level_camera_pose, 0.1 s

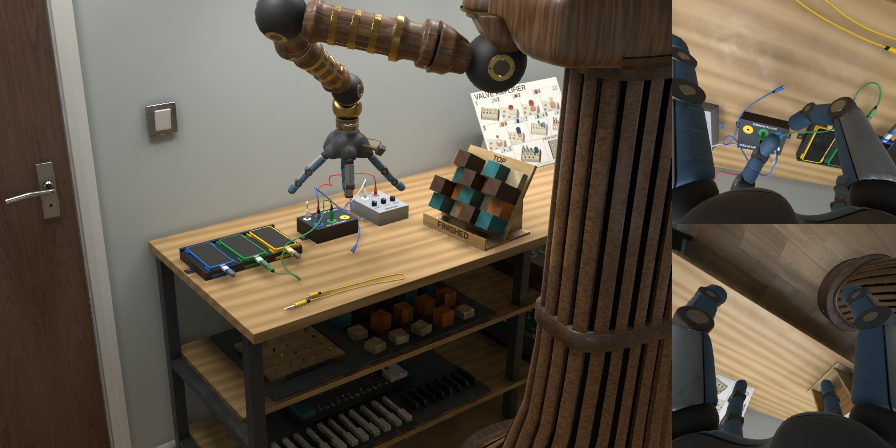R 884 654 2239, 0 100 0, -93 0 -38, 195, tips 0 -110 179, 109 0 179, 0 109 179, -109 0 179. L 24 768 1999, 0 100 0, 8 0 -100, 25, tips 0 22 163, 143 0 160, 0 -22 163, -146 0 157. Base. Camera 938, 0 39 92, 100 1 0
R721664810500600500407500462195t500500500i500500500m500500500r500500500 L506692750500600500508500400025t500500500i500500500m500500500r500500500 B500500500

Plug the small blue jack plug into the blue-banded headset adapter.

L507693749500600500523500403025i504500496m501500500r499500500
